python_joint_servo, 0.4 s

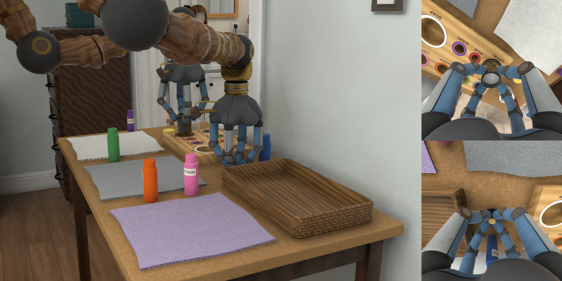R joints 41 51 -93 81 51 -82 -2, 687 -185 28, 0 0 -100, 70 71 0, 13, tips 0 -15 177, 16 0 176, 0 17 177, -16 0 176. L joints -50 29 56 89 -24 -105 -21, 671 128 91, 0 0 -100, -98 20 0, 39, tips 0 29 178, 31 0 178, 0 -29 178, -28 0 178. Torso joints 506. Base. Camera 161 -1191 408, 40 88 -27, 91 -42 0
right.servo_j([0.723, 0.885, -1.625, 1.407, 0.895, -1.424, -0.035])
right.gripper.move(0.013)
right.move_thumb(0.000, -0.015, 0.177)
right.move_index(0.016, 0.000, 0.176)
right.move_middle(0.000, 0.017, 0.177)
right.move_ring(-0.016, 0.000, 0.176)
left.servo_j([-0.866, 0.508, 0.972, 1.557, -0.425, -1.833, -0.366])
left.gripper.move(0.039)
left.move_thumb(0.000, 0.029, 0.178)
left.move_index(0.031, 0.000, 0.178)
left.move_middle(0.000, -0.029, 0.178)
left.move_ring(-0.028, 0.000, 0.178)
torso.move(0.506)
base.move(0.000, 0.000, 0.000)

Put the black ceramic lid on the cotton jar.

right.gripper.move(0.000)
right.move_thumb(0.000, -0.008, 0.172)
right.move_index(0.008, 0.000, 0.172)
right.move_middle(0.000, 0.007, 0.171)
right.move_ring(-0.008, 0.000, 0.172)
left.servo_j([-0.869, 0.500, 0.974, 1.547, -0.418, -1.818, -0.359])
left.gripper.move(0.024)
left.move_thumb(0.000, 0.019, 0.173)
left.move_index(0.014, 0.000, 0.171)
left.move_middle(0.000, -0.013, 0.171)
left.move_ring(-0.012, 0.000, 0.170)
